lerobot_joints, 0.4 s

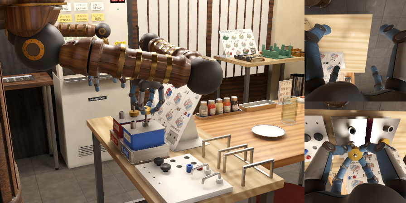R joints 24 77 -88 117 79 -86 48, 522 92 192, 0 20 -98, 71 69 14, 38, tips 0 -30 178, 29 -1 178, 0 28 178, -29 0 178. L joints 93 87 -93 116 86 -88 -23, 498 570 194, 1 -1 -100, -70 71 -1, 176, tips 0 98 179, 97 0 179, 0 -98 179, -98 0 179. Torso joints 324. Base. Camera -26 -1191 639, 39 87 -29, 91 -42 -2
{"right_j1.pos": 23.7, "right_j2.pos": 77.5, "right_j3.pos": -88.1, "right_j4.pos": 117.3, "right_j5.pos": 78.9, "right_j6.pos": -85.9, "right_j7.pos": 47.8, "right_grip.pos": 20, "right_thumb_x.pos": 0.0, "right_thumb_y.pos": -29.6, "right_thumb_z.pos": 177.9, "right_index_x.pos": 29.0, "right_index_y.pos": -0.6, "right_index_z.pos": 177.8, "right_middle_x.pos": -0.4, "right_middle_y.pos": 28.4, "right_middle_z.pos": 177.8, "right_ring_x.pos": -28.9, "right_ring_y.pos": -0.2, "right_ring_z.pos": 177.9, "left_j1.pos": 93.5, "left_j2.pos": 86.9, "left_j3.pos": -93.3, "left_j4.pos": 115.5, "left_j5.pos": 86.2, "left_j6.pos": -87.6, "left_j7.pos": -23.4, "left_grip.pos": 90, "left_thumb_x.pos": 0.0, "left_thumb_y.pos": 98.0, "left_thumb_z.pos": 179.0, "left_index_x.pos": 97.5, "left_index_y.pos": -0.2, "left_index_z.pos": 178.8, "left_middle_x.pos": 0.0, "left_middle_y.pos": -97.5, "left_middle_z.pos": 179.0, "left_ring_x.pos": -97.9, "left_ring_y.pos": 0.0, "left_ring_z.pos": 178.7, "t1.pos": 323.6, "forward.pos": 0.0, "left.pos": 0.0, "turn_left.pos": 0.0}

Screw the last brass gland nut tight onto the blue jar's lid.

{"right_j1.pos": 19.0, "right_j2.pos": 80.0, "right_j3.pos": -88.9, "right_j4.pos": 114.2, "right_j5.pos": 80.7, "right_j6.pos": -90.4, "right_j7.pos": 49.8, "right_grip.pos": 12, "right_thumb_x.pos": 0.0, "right_thumb_y.pos": -19.9, "right_thumb_z.pos": 173.6, "right_index_x.pos": 14.6, "right_index_y.pos": -1.6, "right_index_z.pos": 171.2, "right_middle_x.pos": -0.2, "right_middle_y.pos": 14.4, "right_middle_z.pos": 171.0, "right_ring_x.pos": -13.8, "right_ring_y.pos": -0.7, "right_ring_z.pos": 170.9, "left_j1.pos": 93.5, "left_j2.pos": 86.9, "left_j3.pos": -93.3, "left_j4.pos": 115.5, "left_j5.pos": 86.2, "left_j6.pos": -87.6, "left_j7.pos": -23.5, "left_grip.pos": 90, "left_thumb_x.pos": 0.0, "left_thumb_y.pos": 98.3, "left_thumb_z.pos": 179.2, "left_index_x.pos": 97.5, "left_index_y.pos": -0.1, "left_index_z.pos": 178.8, "left_middle_x.pos": 0.8, "left_middle_y.pos": -98.4, "left_middle_z.pos": 179.4, "left_ring_x.pos": -98.1, "left_ring_y.pos": 0.7, "left_ring_z.pos": 178.6, "t1.pos": 323.6, "forward.pos": 0.0, "left.pos": 0.0, "turn_left.pos": 0.0}
